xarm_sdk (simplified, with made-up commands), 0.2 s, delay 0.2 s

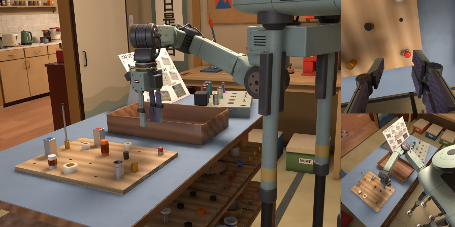R 374 365 134, 0 -1 -100, 20 -98 1, 42. Base. Camera -557 1004 439, 77 -59 -25, -62 -78 -4
arm.set_servo_cartesian([373.5, 364.7, 134.0, 179.4, 0.0, 11.4])
arm.set_gripper_position(299)
base.move(0.0, 0.0, 0.0)

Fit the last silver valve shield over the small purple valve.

arm.set_servo_cartesian([334.0, 455.6, 121.0, 179.9, -0.1, 9.1])
base.move(0.0, -0.2, 0.0)
